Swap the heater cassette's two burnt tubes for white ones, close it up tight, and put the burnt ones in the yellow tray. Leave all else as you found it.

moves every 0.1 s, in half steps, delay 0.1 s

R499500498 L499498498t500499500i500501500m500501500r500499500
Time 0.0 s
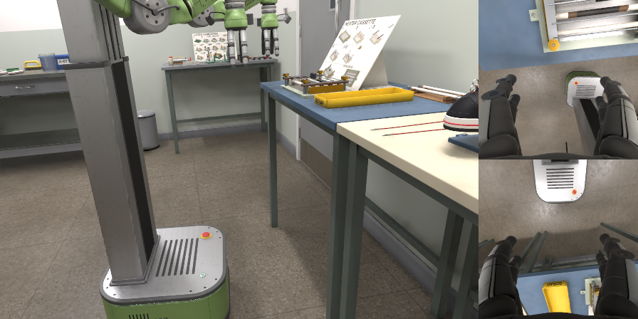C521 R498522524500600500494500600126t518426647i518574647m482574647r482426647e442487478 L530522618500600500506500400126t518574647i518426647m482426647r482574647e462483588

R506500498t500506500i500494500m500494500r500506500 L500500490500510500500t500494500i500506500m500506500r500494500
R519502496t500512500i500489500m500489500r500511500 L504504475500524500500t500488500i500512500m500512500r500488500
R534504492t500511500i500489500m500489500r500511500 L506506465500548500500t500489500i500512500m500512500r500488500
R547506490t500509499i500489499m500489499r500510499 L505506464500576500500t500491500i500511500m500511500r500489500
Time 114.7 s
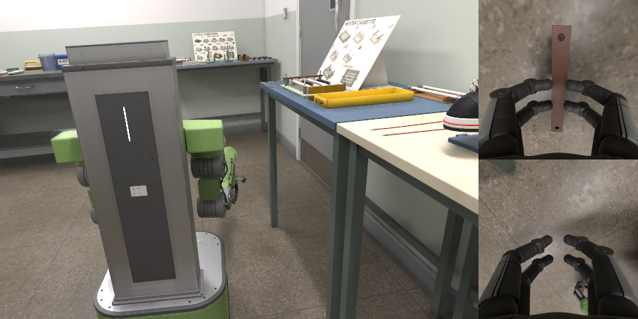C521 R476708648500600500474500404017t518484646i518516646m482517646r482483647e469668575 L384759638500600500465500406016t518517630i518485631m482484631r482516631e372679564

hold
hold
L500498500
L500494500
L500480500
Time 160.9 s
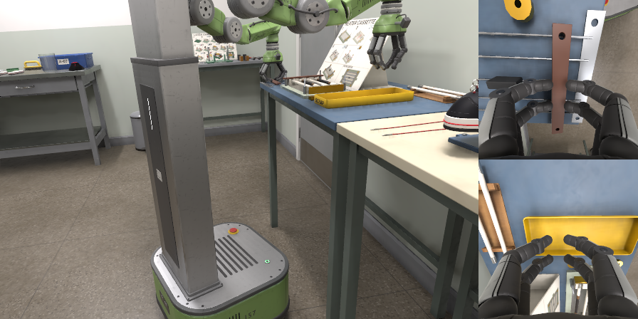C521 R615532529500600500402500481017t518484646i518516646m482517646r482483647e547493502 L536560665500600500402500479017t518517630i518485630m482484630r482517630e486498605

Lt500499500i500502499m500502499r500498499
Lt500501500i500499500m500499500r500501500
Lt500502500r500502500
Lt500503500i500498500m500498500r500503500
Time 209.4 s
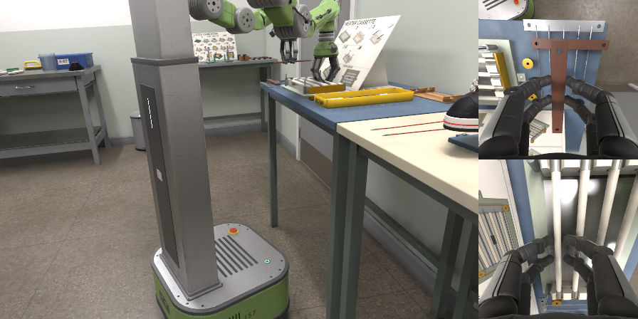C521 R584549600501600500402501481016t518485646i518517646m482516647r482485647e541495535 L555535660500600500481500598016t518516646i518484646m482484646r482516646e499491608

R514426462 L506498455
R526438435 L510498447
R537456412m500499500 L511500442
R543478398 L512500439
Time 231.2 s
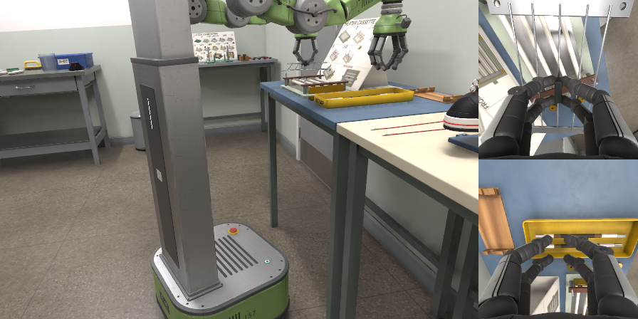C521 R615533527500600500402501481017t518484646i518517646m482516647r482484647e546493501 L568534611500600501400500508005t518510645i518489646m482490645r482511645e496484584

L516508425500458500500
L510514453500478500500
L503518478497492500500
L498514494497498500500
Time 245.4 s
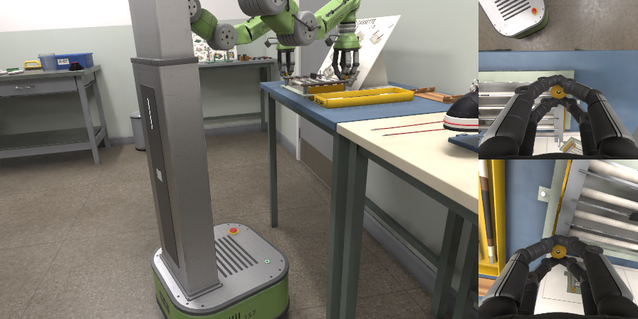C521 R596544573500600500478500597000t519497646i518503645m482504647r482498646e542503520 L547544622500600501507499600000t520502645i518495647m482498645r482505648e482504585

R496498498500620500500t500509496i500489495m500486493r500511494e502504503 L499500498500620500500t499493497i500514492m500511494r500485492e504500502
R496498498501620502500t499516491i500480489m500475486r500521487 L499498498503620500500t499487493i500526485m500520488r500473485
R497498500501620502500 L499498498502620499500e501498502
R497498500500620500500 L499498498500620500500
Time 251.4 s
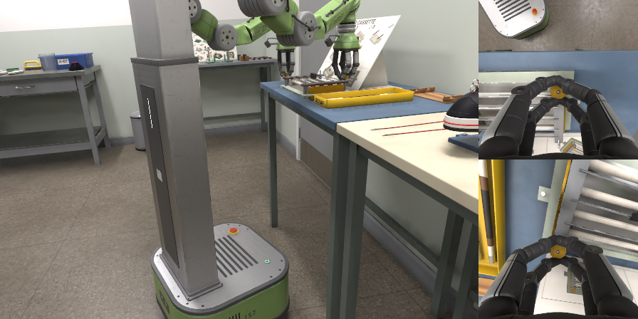C521 R596545573500600500477500597000t519494646i518502644m482506646r482499644e542502520 L547545622500600500508500600000t519500644i518493646m482499644r482506647e482505585

R498496497501620502500 L498498497501620502500t499489494m500517490e503496500
R498498497500620500500 L498498497501620502500
R496498498500620500500 L498498497500620500500e502498499
R496496498500620500500r500517490 L499498498500620500500
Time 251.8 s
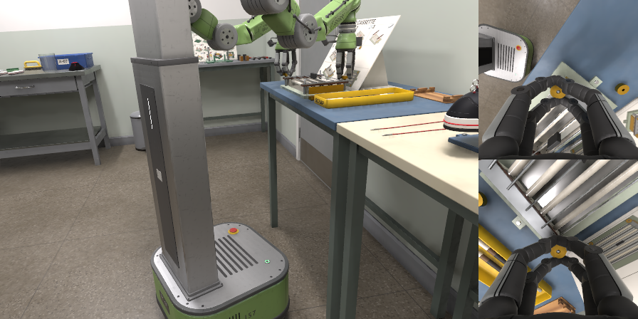C521 R596545573500600500562500579000t519494646i518502644m482506646r482499644e543504520 L547545622500600500582500557000t519500644i518493646m482499644r482507647e482504585

R498496497500620500500 L498496497502620499500r500475486
R498496497500594500500t500511494i500484492m500480489r500514492 L498496497502594499500t499491495i500519490m500514492r500478488
R498496497500546500500t500503497i500496497m500491494r500503497 L499496498500546500500t499501499i500508495m500503498r500490494
R498494497502486499500t499493500i500509501m500504499r500489501 L499494498500486500500t499512502i500496499m500490502r500504498
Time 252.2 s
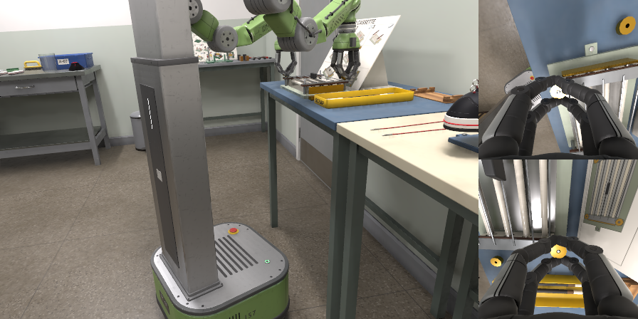C521 R596545573500600500599500516000t519494646i518502645m482507646r482499644e543506521 L547545622501600500599499486000t519500644i518493646m482499644r482507647e482506586

R498494497502426499500t499490501i500514502m500509500r500485503 L498494497500426500500t499516503i500491501m500485503r500509500
R498494497500390500500t499488502i500515502r500485503 L498494497500390500500t500516503i500489502m500485503r500511501
R498498497500380500500t500494501i500512502m500508501r500489502 L498498497500380500500t500510501m500488502
R500500500500380500500i500504501m500503501r500496501 L500500500500380500500t500503500i500497500m500496500r500503500
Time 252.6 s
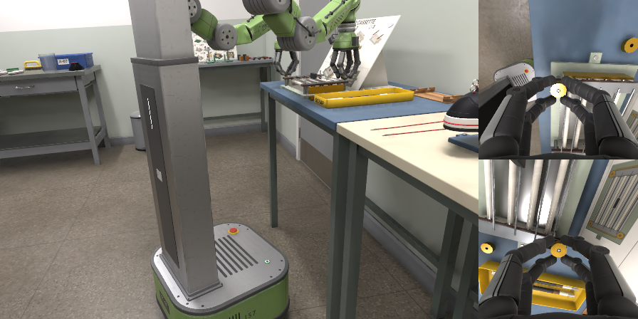C521 R595544572500600500575500566015t518484646i518515646m482514646r482486646e543505520 L546544621500600500591500541015t518516647i518485646m482485646r482515647e481503585

R500500500500380500500t500501500i500499500 L500500500500380500500t500499500
R498498501500380500500r500501500 L499500498500382500500m500502500
R499498498500380500500 L499498498500382500500m500501500
R498498497500380500500 L499498498500380500500
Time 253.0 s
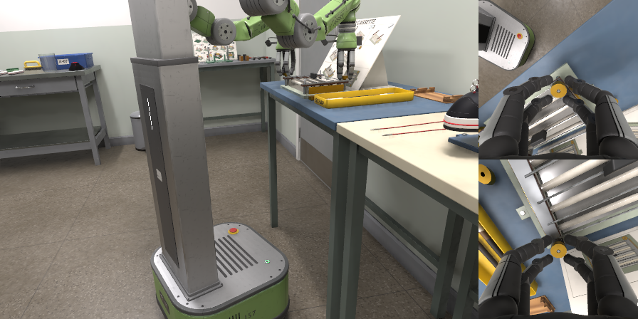C521 R595544573500600500495500600016t518484646i518516647m482516647r482483647e543502520 L547544622500600500525500597017t518516647i518484646m482483647r482516646e481498585

R498498497500380500500 L496498498499380498500
R499498498500380500500 L497498500499380498500
R499498498500380500500 L499500498500380500500
R499498498502380499500 L499500498500380500500
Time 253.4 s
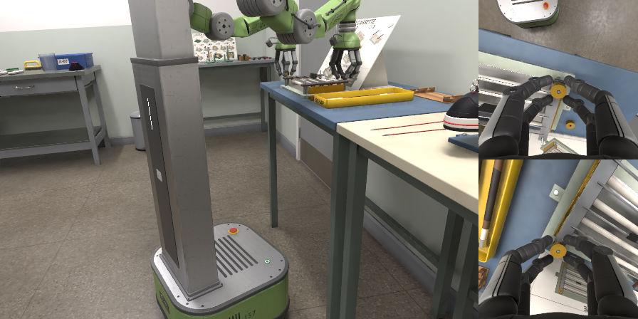C521 R595544572499600500419500559016t518484646i518516646m482516647r482484647e542499520 L546544622500600500440500580017t518516647i518484646m482484646r482516646e480493584

R499500498502382499500 L499498498500380500500e500488500
R499498498500382500500e500494500 L499496498499382498500
R499498498500380500500 L499498498499382498500
R497500500502380499500 L497500500500380500500
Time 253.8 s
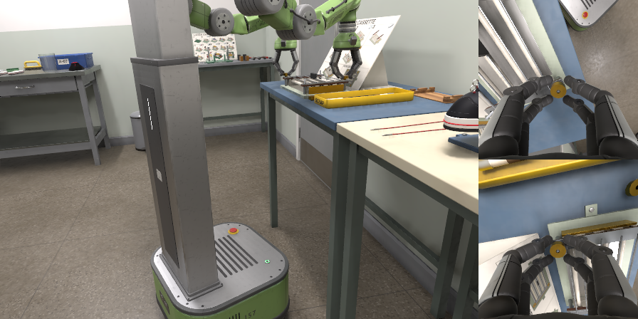C521 R595544572499600500403499474016t518484646i518516646m482516647r482484647e542497519 L547544621501600500400501504017t518516647i518484646m482484646r482516646e479490584

R499498498502380499500e496494498 L499498498500380500500e500486500
R498498497499380498500e501498502 L499498498500380500500e500496500
R499498498500380500500 L499498498499380498500e501504502
R499498498500380500500e501492502 L499498498499380498500e501504502
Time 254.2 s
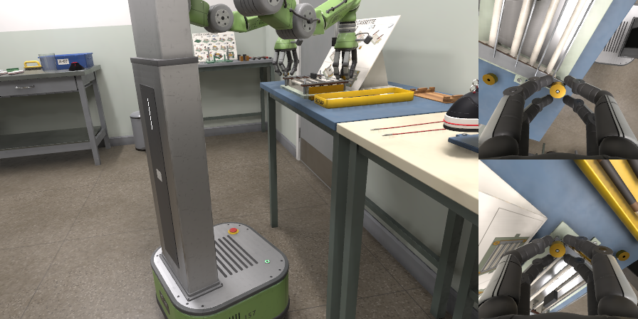C521 R595544572500600500460500408016t518484646i518516646m482516647r482484647e542496519 L546544622500600500435500424017t518516647i518484646m482484646r482516646e479489584

R499498498502380499500 L499498498500380500500
R497498500502380499500t500504500i500495500m500494499r500505500 L499500498500380500500t500495500i500504500m500505500r500495500e503502500
R499498498500380500500 L499498498502380499500
R499500498500380500500t500504500m500494500r500505500 L499498498500380500500t500494500i500504500m500505500e501506502
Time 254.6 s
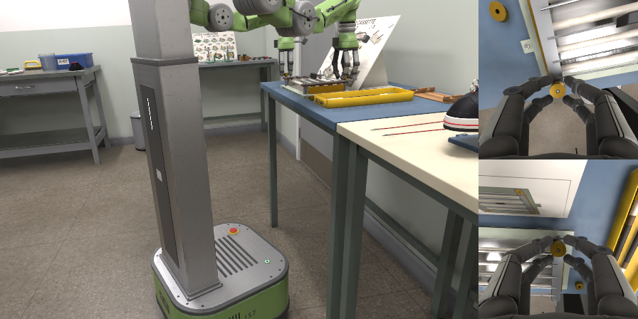C521 R595544572500600500546500411012t518486646i518514647m482514647r482486647e541493519 L547544622500600500518500402013t518514647i518485646m482486647r482514647e479488584

R499500498500382500500t500504500i500495500m500496500r500505500 L499500498500380500500t500495500i500504500m500505500r500495500
R499502498500408500500t500504500i500495500m500496500r500505500 L499502498500408500500t500495500i500504500m500505500r500495500
R499500498500454500500t500504500i500500499m500495500r500505500 L499500498500454500500t500494500i500504500m500505500r500495500
Rt500504500i500502500m500495500r500505500 L497498500i500504500m500505500r500495500
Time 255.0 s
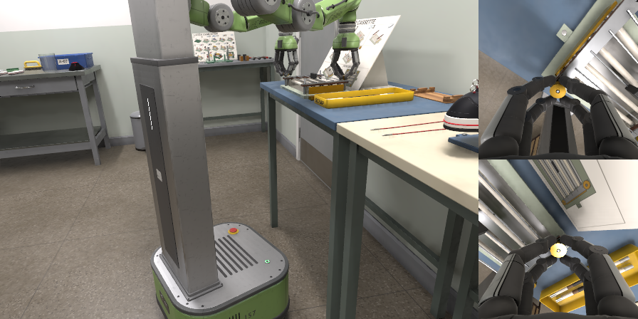C521 R596544573500600500594500466002t518491646i518509647m482508646r482491647e541491519 L547544622500600500580500440002t518508647i518490646m482492647r482508647e479487584

Rt500502500i500499500m500498500r500502500 Li500505500
Rt500504498i500491497m500493496r500508496 Li500505500
R499500498500526500500t500507496i500486495m500489494r500512494 L498500497500528500500t500493497i500508497m500509496r500491496
R499498498500574500500t500507497m500489495 L499500498500574500500t500489495i500512494m500514493r500486493
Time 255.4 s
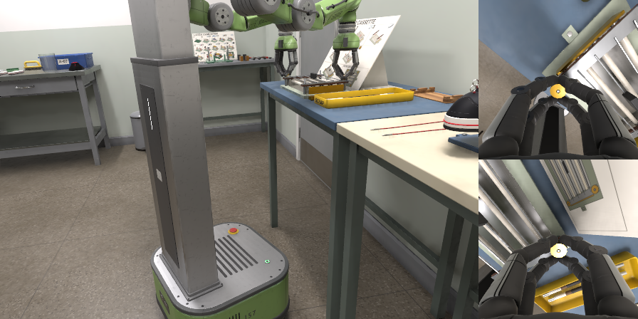C521 R595544572500600500594500465000t518493646i518508646m482506646r482494647e541491519 L547544622500600500580500439000t519506648i518492647m482493648r482507647e479487584

R498498497500608500500t500507497i500489496m500488495r500512495 L499500498500608500500t500488493i500515491m500517491r500483491
R498498497502620499500t500507497i500489495m500486493r500514493 L498498497502618499500t500490495i500515492m500518491r500482491
R496498498502620499500t500509496i500488494m500483492r500516492e500508500 L498498497502620499500t499488493i500519490m500522488r500478488e503524500
R496498498500620500500t500511495i500486493m500481491r500518491 L499498498500620500500t499485493i500521489m500523487r500476487
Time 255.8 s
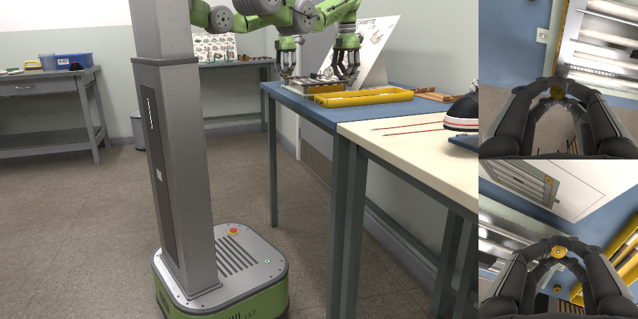C521 R596545573500600500542500409000t519495646i518503645m482506646r482495646e541494519 L547545622500600500514500401000t519501645i518494646m482495646r482506647e479491584

R496498498500620500500t499512494i500484491m500479489r500520489 L499498498500620500500
R496498498500620500500t499514493i500482490m500477488r500522488 L499496498500620500500
R497498500500620500500t499514492 L499496498501620502500i500522488
R497498500500620500500m500479488 L499498498501620502500t499486492m500521488
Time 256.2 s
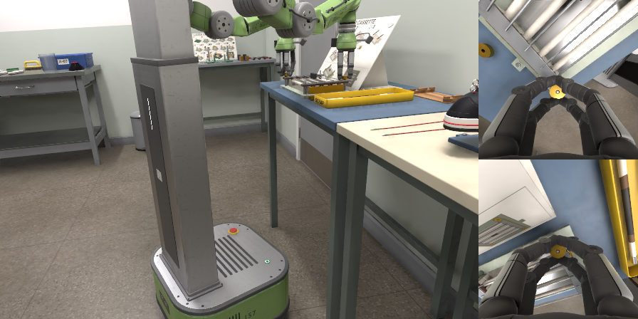C521 R596545572500600500456500410000t519495646i518502645m482504646r482497645e541497519 L546545622500600500432500427000t519500646i518493646m482498645r482505647e480495584

R498498497500620500500i500482490 L499498498500620500500
R499498498501620502500 L499496498500620500500i500523487
R499498498500620500500 L500496497500620500500r500476486
R499496498500620500500 L500498497500620500500
